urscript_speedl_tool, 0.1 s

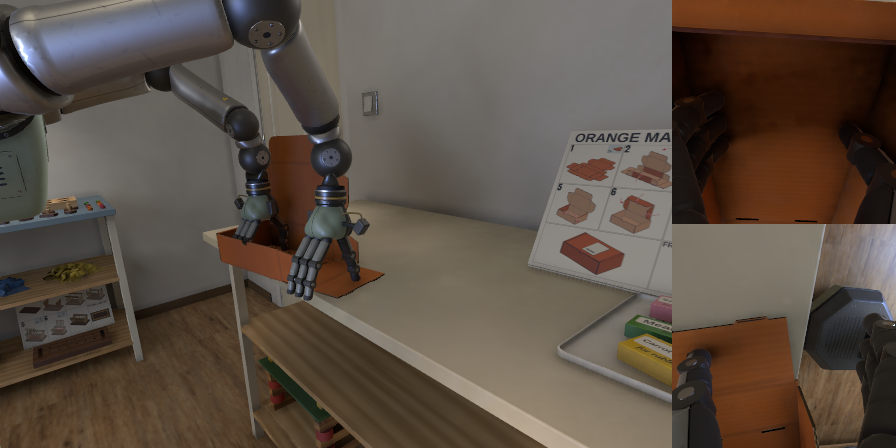R -35 299 745, -9 99 -10, -69 -14 -71, 126, tips 0 -76 145, 23 74 147, 0 74 147, -23 74 146. L -199 307 993, 0 100 0, 70 0 71, 99, tips 0 59 145, 23 -58 146, 0 -58 146, -23 -58 146. Base. Camera 326, -2 24 97, 100 7 0

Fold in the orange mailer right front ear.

speedl(in_tool([-0.001, -0.003, 0.013, 0.00, 0.00, 0.00]), a=5) # right
rq_move(0) # right
set_thumb([0.000, 0.000, 0.000]) # right
set_index([0.000, 0.000, 0.000]) # right
set_middle([0.000, 0.000, 0.000]) # right
set_ring([0.000, 0.000, 0.000]) # right
speedl(in_tool([0.000, 0.001, -0.029, 0.00, 0.00, 0.00]), a=5) # left
rq_move(58) # left
set_thumb([0.000, 0.000, 0.000]) # left
set_index([0.000, 0.000, 0.000]) # left
set_middle([0.000, 0.000, 0.000]) # left
set_ring([0.000, 0.000, 0.000]) # left
set_base([0.000, 0.000, 0.00])
